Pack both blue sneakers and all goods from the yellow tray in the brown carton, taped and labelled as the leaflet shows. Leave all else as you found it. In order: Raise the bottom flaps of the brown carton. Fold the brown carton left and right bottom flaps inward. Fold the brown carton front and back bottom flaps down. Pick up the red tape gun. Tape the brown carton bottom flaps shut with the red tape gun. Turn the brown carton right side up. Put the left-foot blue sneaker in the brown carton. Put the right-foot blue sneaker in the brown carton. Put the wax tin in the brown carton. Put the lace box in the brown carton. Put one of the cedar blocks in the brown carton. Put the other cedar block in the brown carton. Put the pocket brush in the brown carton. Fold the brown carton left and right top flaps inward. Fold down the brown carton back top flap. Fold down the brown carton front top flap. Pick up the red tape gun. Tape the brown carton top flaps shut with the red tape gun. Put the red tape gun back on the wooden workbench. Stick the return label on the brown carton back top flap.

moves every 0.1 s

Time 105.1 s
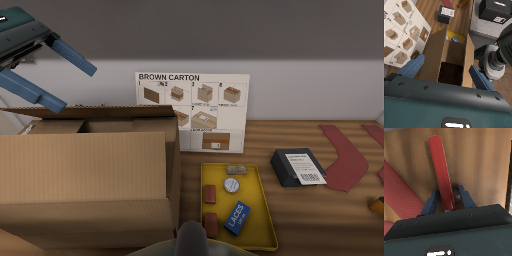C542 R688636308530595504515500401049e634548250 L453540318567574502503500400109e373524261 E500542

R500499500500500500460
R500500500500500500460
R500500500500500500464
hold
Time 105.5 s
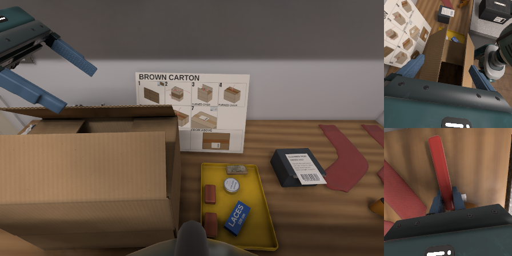C542 R688636308530595504515500401022e635548250 L453540318567574502503500400109e373524260 E500542

hold
hold
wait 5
R500482500
R500465502502500499500
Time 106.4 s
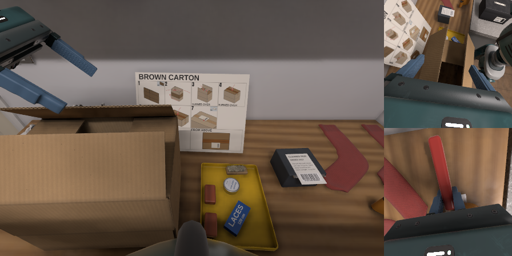C542 R688631308531595505515500401022e634547248 L453540318567575502503500400109e372524260 E500542

R497455509506499498500
R494456518510498495500
R492462527515497492500
R491470534519496491500
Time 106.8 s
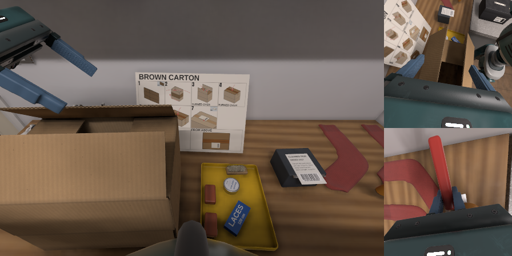C542 R686614317540589523519516403022e636542239 L453540318567574502503500400109e373524260 E500542

R489473536520495491500
R488472536520495491500
R488471535521495491500
R488471534521495491500
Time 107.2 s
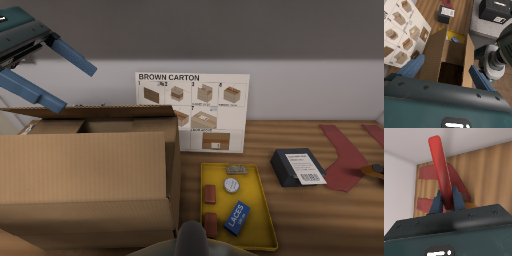C542 R681603333549571551530542414022e636540235 L453540318567574502503500400109e373524260 E500542

R488470533521494491500
R488469532520494491500
R488466530520493491500
R487463528520493492500
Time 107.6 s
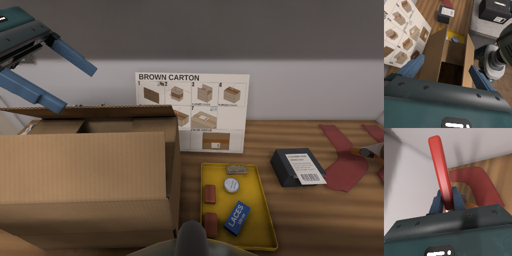C542 R676589347551544574544560434022e636540235 L453540318567575502503500400109e373524260 E500542

R487459524520492492500
R487455520521492492500
R487449515521491493500
R486445512521491494500
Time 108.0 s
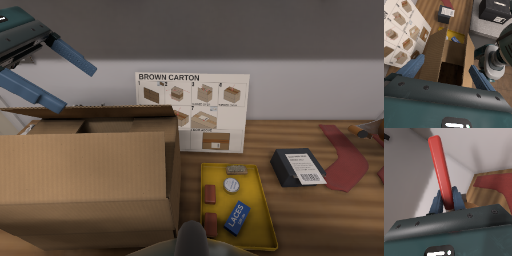C542 R670569355544514589558571461022e636541234 L453540318567574502503500400109e373524260 E500542

R484441509521490494500
R483439507520489495500e500505493 Le500499500
R484440504517488495500
R484443503515487494500
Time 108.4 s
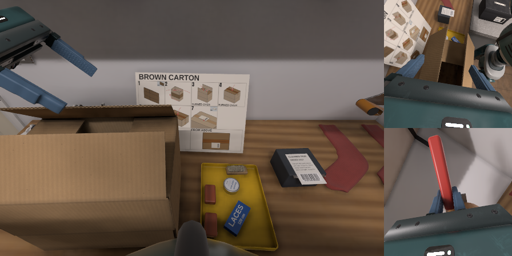C542 R663544358528485595568573491022e636542231 L453540318567574502503500400109e373524260 E500542

R489461502510490495500
R495482501
hold
R499499500501500500500
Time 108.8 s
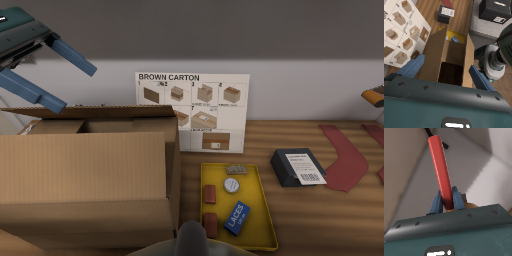C542 R661537358521479595571571500022e636542231 L453540318567574502503500400109e373524260 E500542

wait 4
R500498500
hold
hold
R499498499
B499501500
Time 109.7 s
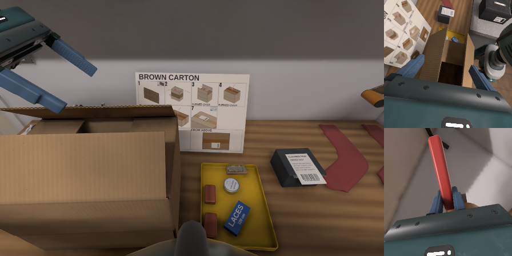C542 R661537358521478595571570500022e636542231 L453540318567575502503500400109e373524260 E500542

B498504500
B497508500
R499498500 B496511500
B495514501
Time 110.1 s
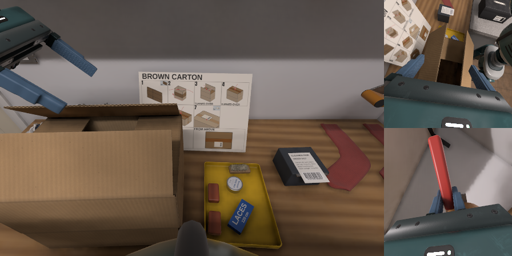C542 R661537358521478595571570500022e637542231 L453540318567575502503500400109e373524261 E500542

B493517501
B492521501
B490524501
B489526501
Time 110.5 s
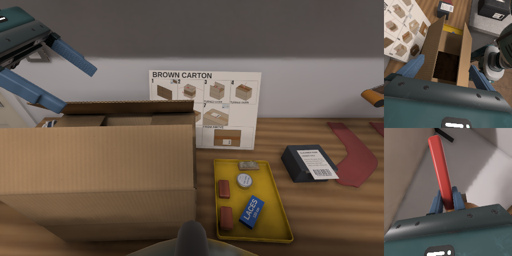C542 R661537358521478595571570500022e637542231 L453540318567575502503500400109e374524261 E500542

B488528501
B488531501
B487534501
B486535501
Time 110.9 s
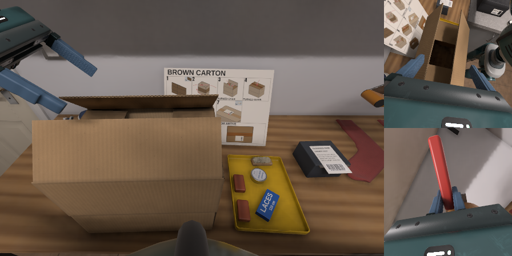C542 R661537358521478595571570500022e638542232 L453540318567575502503500400109e375524261 E500542

B485536501
B485538502
B485539502
B484539502
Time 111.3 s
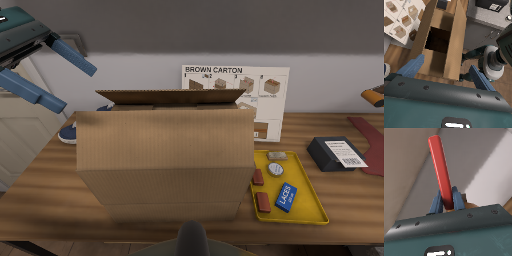C542 R661537358521478595571570500022e638542232 L453540318567574502503500400109e375524261 E500542

B484539501
B484540501
B484540501
B484539502
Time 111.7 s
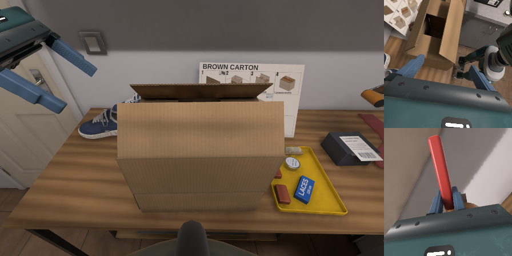C542 R661537358521478595571570500022e638542232 L453540318567574502503500400109e375524261 E500542

B485537502
B486536501
B486535501
B486534501
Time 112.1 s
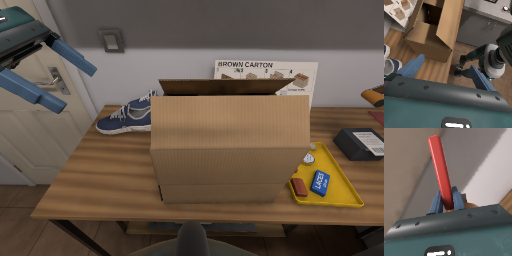C542 R661537358521478595571570500022e638542231 L453540318567574502503500400109e374524261 E500542

B487531501
B489528501
B490526501
B491524501
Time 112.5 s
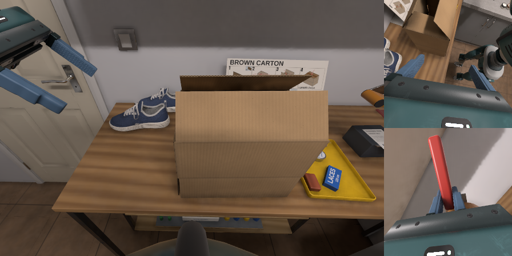C542 R661537358521478595571571500022e637542231 L453540318567575502503500400109e374524261 E500542

B491521501
B493517501
B494514501
B496511500
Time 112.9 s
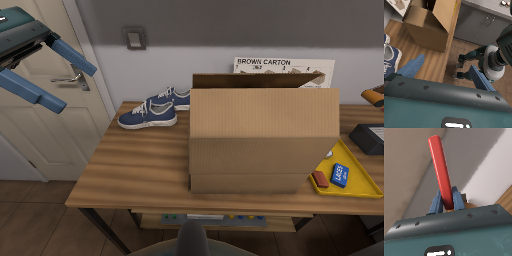C542 R661537358521478595571571500022e637542231 L453540318567574502503500400109e373524261 E500542

B497508500
hold
hold
hold
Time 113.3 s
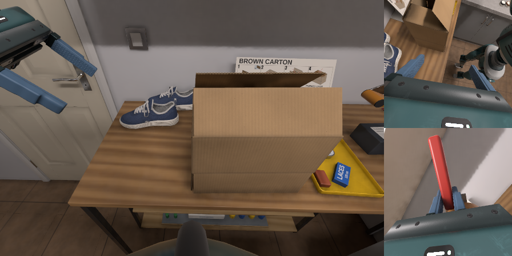C542 R661537358521478595571571500022e636542231 L453540318567574502503500400109e373524260 E500542

hold
hold
hold
hold
hold
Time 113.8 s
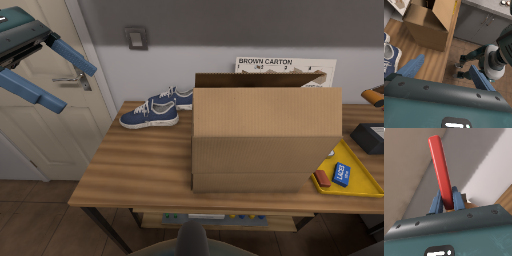C542 R661537358521478595571570500022e636542231 L453540318567575502503500400109e373524260 E500542

E493497
E474491
E455485
E450484
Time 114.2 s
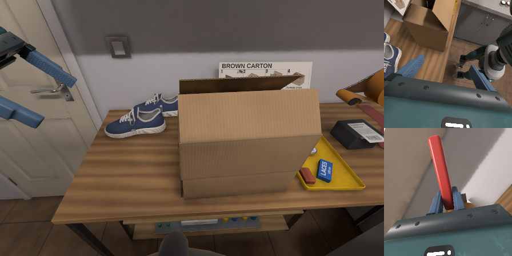C540 R645538375510478597570570509022e635543246 L443541311566574510515500401109e370525245 E493540

E464488
hold
hold
hold
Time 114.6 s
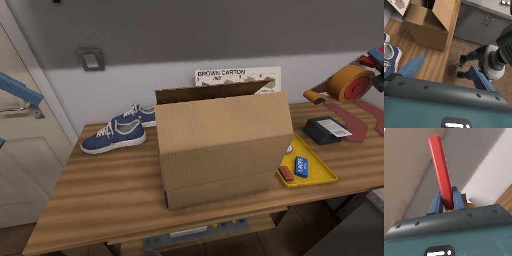C538 R631538388501478598569570515022e633544258 L436542305565574516524500403109e369526232 E488538

hold
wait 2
R497505500500500502500 L521500517500500501500
R495511499500500503500 L543500535499500503500
R495515501499500504500 L554500544499501503500e525473556
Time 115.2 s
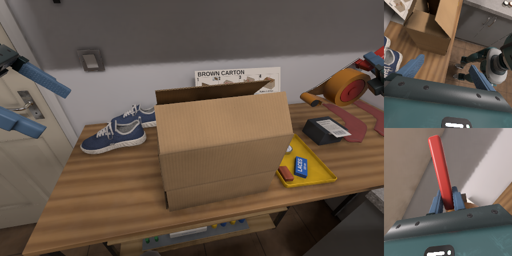C538 R630542388501479598568572515022e633544259 L447542315563576515524500403109e372522242 E488538

R495514501499500504500 L553500544499500503500e531474554
R493511499500500503500 L552499542500500503500e537478553
R493512499499499503500 L552500542500500503500e542483551
R494514500499499504500 L552500543500500503500e547486548
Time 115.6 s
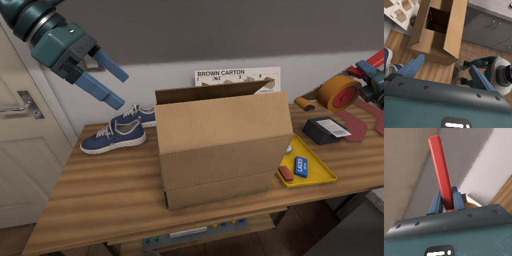C538 R627547388501480598564575514022e633544259 L469542333559579513523499403109e388512265 E488538

R494513500500500504500 L552500543500500503500e552489545
R492512499500500503500 L552499543500500503500e557493542
R492511499499500503500 L551501540500500502500e559497537
R492512499499500503500 L547511528e548503527
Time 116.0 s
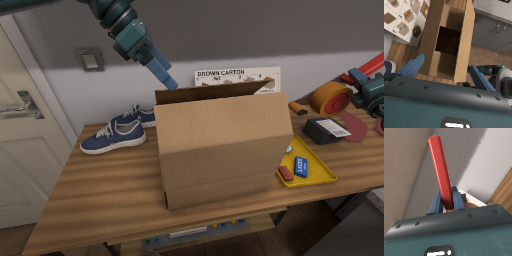C538 R624553387503481598561578514022e632544260 L491543350556582512522499402109e411509283 E488538

R492512499500500503500 L541522516e534508519
R491512499500500503500 L536526510501499500500
R491511499499500503500 L533527508501499500493
R491510498499500503500 L527528507
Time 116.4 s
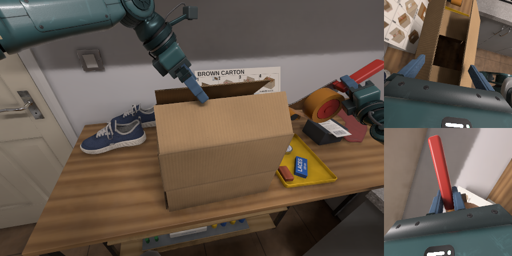C538 R620559387503482598558581513022e632544262 L506554355556582513522500403102e424513291 E488538

R490508498 L519528504500500500487
R487506497 L510526502e507509505
R486506497500499501500 L504525501500500500490
R486506498 L501524500500500500491
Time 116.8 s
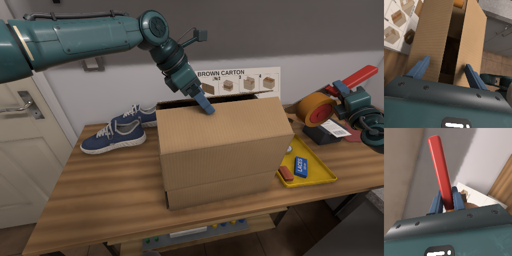C538 R615562386503482598557581513022e632544263 L510564356556582513522500403084e428518294 E488538

R487506498500500501500 L499523500500500500493
R486506498 L499522500
R487505498500500501500 L499521500500500501491
R487503498 L499521500
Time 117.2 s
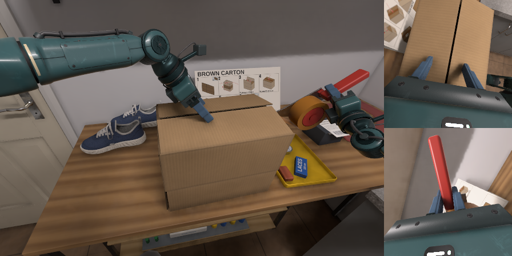C538 R609564385503482598556582513022e632544265 L510571356556582513522501403071e427522295 E488538

R488501498 L499520500
R488499498 L499516500
R490499499
R493500500 L499508499
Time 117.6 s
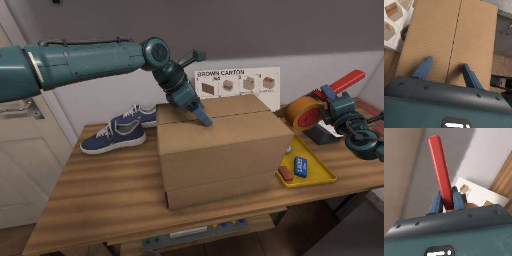C538 R606564384504482598557581513022e631544266 L510574356556581513522501403070e426524295 E488538

hold
R494500501
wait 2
R493491500 L500508499
R493482499 L501509499
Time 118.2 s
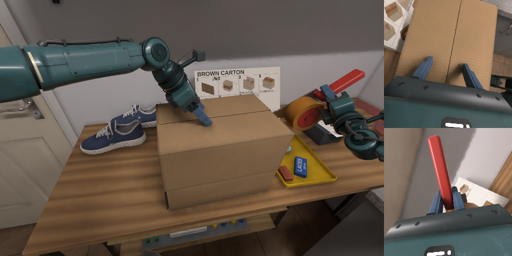C538 R606564383504482598558580513022e631544265 L510574356556581513522500403070e426524295 E488538

R492476499500498502500
R492476499500498501500
R491475500500499500500
R491474500501499499500
